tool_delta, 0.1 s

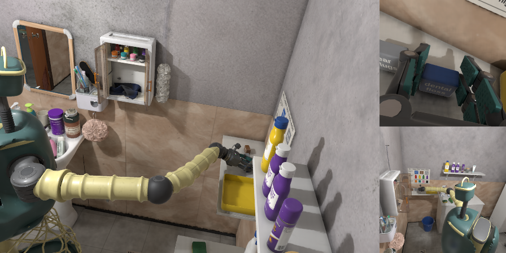R 453 1067 1284, 90 42 11, 12 0 -99, 49. Base. Camera 2110, 6 55 83, 99 -11 0

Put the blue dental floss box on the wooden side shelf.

R497500500500500500494 B500500500
